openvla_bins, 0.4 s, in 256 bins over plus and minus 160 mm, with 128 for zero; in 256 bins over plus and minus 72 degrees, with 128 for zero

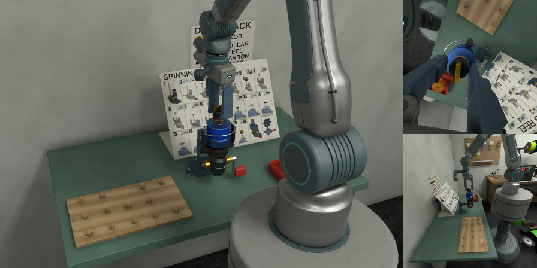R 38 -73 1211, -2 85 53, -56 -45 70, 46. Base. Camera 836, 2 -85 -52

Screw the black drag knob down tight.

122 135 116 130 52 80 130 128 128 128
